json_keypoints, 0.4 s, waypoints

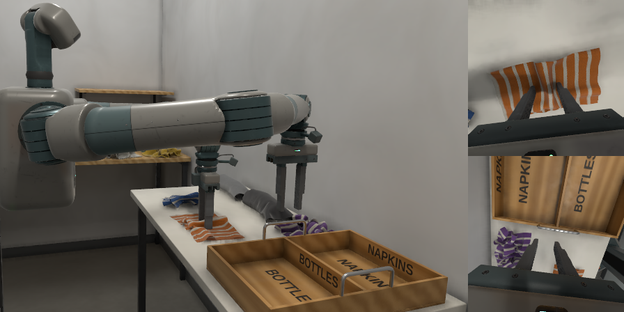R 654 -273 133, 0 0 -100, -100 0 0, 42. L 520 7 13, 0 0 -100, -6 -100 0, 56. Base. Camera 47 -1274 445, 40 90 -16, 92 -40 4
{"right": {"points": [653.4, -273.1, 253.0, 684.7, -272.4, 133.1, 622.7, -272.6, 132.9]}, "left": {"points": [519.8, 6.5, 133.5, 518.1, -31.4, 13.4, 522.7, 44.5, 13.5]}, "base": [0.0, 0.0, 0.000]}

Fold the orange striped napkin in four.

{"right": {"points": [653.3, -272.4, 252.7, 684.1, -272.5, 132.6, 622.1, -272.6, 132.7]}, "left": {"points": [519.4, 6.8, 129.8, 517.8, -26.1, 9.7, 521.8, 39.9, 9.8]}, "base": [0.0, -0.2, 0.000]}
